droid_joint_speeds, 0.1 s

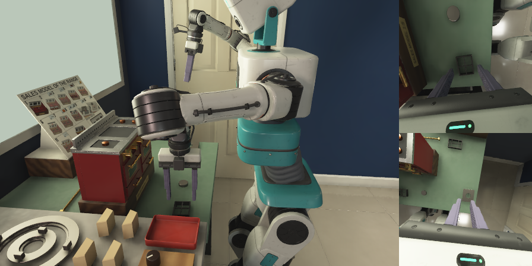R joints 139 72 -105 121 111 -102 49, 365 -321 364, 20 0 -98, 1 -100 0, 28. L joints 96 41 -119 129 -104 68 4, 316 157 66, 0 0 -100, -100 -7 0, 72. Torso joints 364. Base. Camera 169 871 592, 11 -92 -38, -99 -12 -1

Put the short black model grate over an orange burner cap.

[0.00, 0.00, 0.00, 0.00, 0.00, 0.00, 0.00, 0.78, -0.18, -0.07, -0.06, -0.16, -0.13, -0.10, 0.01, 0.43, 0.000, 0.000, 0.000, 0.00]
